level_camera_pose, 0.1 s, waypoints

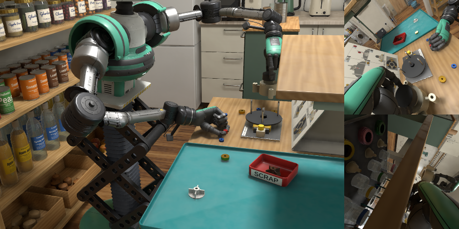R 171 553 1112, 82 38 -43, 46 1 89, 6, tips 17 31 106, 18 60 108, 6 45 63, -10 42 56, -22 41 51. L 355 408 1311, 0 100 0, 8 0 100, 27, tips 16 -17 124, 15 -75 125, 6 -45 63, -10 -43 56, -22 -42 51. Base. Camera 558, -2 39 92, 100 5 0
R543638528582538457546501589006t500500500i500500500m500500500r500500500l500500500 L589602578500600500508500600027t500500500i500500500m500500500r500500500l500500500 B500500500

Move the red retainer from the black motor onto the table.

R543638528582538456547501588013t500494500i499507500m500499502r500500502l501499501 L589602578500600500508500600012t501477495i503521495l501501501
